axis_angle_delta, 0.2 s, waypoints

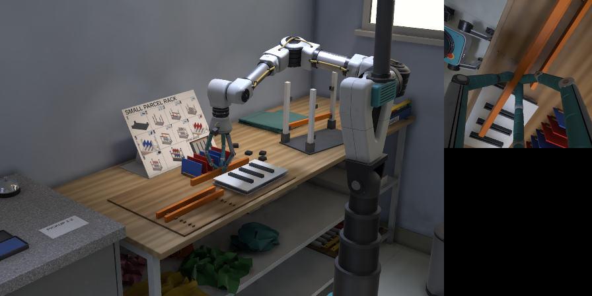R 471 203 139, 1 1 -100, 100 -7 0, 5, tips 0 -14 198, 4 4 196, -4 4 196. Base. Camera -751 1661 945, 60 -72 -36, -77 -64 0

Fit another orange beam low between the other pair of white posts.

position: 0.2 -6.2 3.4; rotation: -0.19 0.28 -0.94 1.3; gripper: 2.1; thumb: 0.0 2.7 -1.0; index: -1.4 -2.1 -1.0; middle: 1.3 -2.1 -1.0
base: 0.0 0.0 0.0
